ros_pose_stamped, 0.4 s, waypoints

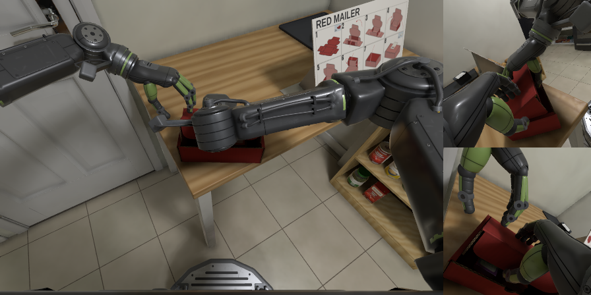R 474 23 904, 26 -1 -97, 97 -3 26, 67, tips 15 8 125, 21 89 125, 4 90 125, -12 89 122, -28 85 109. L 488 112 940, -21 -31 -93, -11 95 -29, 47, tips 15 -16 124, 21 -78 125, 4 -78 125, -13 -78 122, -27 -80 110. Base. Head 0 54. Camera 96 2 1325, 58 0 -81, 0 -100 0
right_pose: {position: {x: 0.4740, y: 0.0228, z: 0.9038}, orientation: {x: 0.711, y: 0.691, z: 0.092, w: 0.094}}
right_gripper: {position: 0.0668}
right_thumb: {thumb_x: 0.0153, thumb_y: 0.0076, thumb_z: 0.1246}
right_index: {index_x: 0.0207, index_y: 0.0891, index_z: 0.1255}
right_middle: {middle_x: 0.0038, middle_y: 0.0898, middle_z: 0.1251}
right_ring: {ring_x: -0.0122, ring_y: 0.0895, ring_z: 0.1221}
right_little: {little_x: -0.0279, little_y: 0.0849, little_z: 0.1094}
left_pose: {position: {x: 0.4877, y: 0.1119, z: 0.9397}, orientation: {x: 0.038, y: -0.981, z: 0.153, w: 0.115}}
left_gripper: {position: 0.0466}
left_thumb: {thumb_x: 0.0150, thumb_y: -0.0161, thumb_z: 0.1238}
left_index: {index_x: 0.0211, index_y: -0.0776, index_z: 0.1254}
left_middle: {middle_x: 0.0036, middle_y: -0.0778, middle_z: 0.1251}
left_ring: {ring_x: -0.0126, ring_y: -0.0782, ring_z: 0.1215}
left_little: {little_x: -0.0275, little_y: -0.0799, little_z: 0.1096}
base: {forward: 0.0000, left: 0.0000, turn_left: 0.000}
head: {pan: 0.000, tilt: 0.944}

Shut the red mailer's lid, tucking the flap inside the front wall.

right_pose: {position: {x: 0.4731, y: 0.0225, z: 0.9014}, orientation: {x: 0.710, y: 0.692, z: 0.089, w: 0.093}}
right_gripper: {position: 0.0539}
right_thumb: {thumb_x: 0.0153, thumb_y: 0.0086, thumb_z: 0.1246}
right_index: {index_x: 0.0207, index_y: 0.0866, index_z: 0.1256}
right_middle: {middle_x: 0.0038, middle_y: 0.0891, middle_z: 0.1258}
right_ring: {ring_x: -0.0126, ring_y: 0.0897, ring_z: 0.1215}
right_little: {little_x: -0.0280, little_y: 0.0849, little_z: 0.1094}
left_pose: {position: {x: 0.4880, y: 0.1122, z: 0.9393}, orientation: {x: 0.036, y: -0.982, z: 0.147, w: 0.114}}
left_gripper: {position: 0.0463}
left_thumb: {thumb_x: 0.0150, thumb_y: -0.0160, thumb_z: 0.1238}
left_index: {index_x: 0.0211, index_y: -0.0772, index_z: 0.1254}
left_middle: {middle_x: 0.0036, middle_y: -0.0779, middle_z: 0.1251}
left_ring: {ring_x: -0.0126, ring_y: -0.0776, ring_z: 0.1215}
left_little: {little_x: -0.0274, little_y: -0.0800, little_z: 0.1096}
base: {forward: -0.0005, left: -0.0010, turn_left: 0.000}
head: {pan: 0.004, tilt: 0.943}
